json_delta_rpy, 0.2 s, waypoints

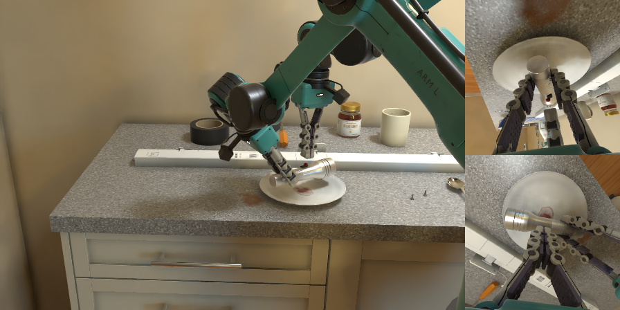R 611 -129 105, 1 3 -100, 25 97 3, 0. L 626 -74 57, -13 -56 -82, 97 -25 2, 29. Camera -84 725 539, 69 -62 -38, -67 -74 0

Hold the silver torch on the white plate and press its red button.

{"right": {"position": {"x": 0.5, "y": 1.6, "z": -5.4}, "rotation": {"roll": 0.2, "pitch": -0.1, "yaw": 0.0}}, "left": {"position": {"x": -2.0, "y": -1.1, "z": -4.3}, "rotation": {"roll": -0.2, "pitch": 0.1, "yaw": -0.2}, "grip": 0.13}}
